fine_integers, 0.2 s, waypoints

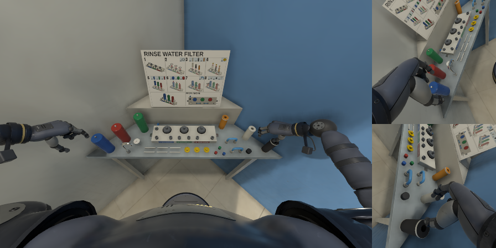R 451 -444 141, 15 -9 -98, 51 86 0, 56, tips 15 11 125, 24 82 125, 6 82 125, -10 40 66, -22 39 59. L 349 444 282, 0 0 -100, -78 62 0, 43, tips 15 -8 125, 15 -86 126, 6 -44 74, -10 -40 66, -21 -39 60. Base. Head 0 55. Camera 122 0 737, 57 0 -82, 0 -100 0
45128,-44447,14120,7783,28689,-704,5578,1489,1147,12459,2359,8246,12543,603,8205,12526,-972,4026,6591,-2155,3867,5918,34867,44399,28180,-13609,28288,-43,4253,1471,-758,12453,1461,-8631,12573,626,-4390,7424,-958,-3989,6597,-2097,-3917,5957,0,0,0,-5,9599

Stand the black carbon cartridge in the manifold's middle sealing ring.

45002,-45048,14277,7671,28263,-856,5634,1515,1147,12438,2356,8267,12543,600,8260,12562,-974,4031,6608,-2119,3911,5901,34886,44389,28182,-13610,28287,-42,4217,1477,-795,12454,1457,-8645,12572,627,-4391,7434,-963,-3980,6595,-2074,-3920,5965,1,1,-3,1,9597
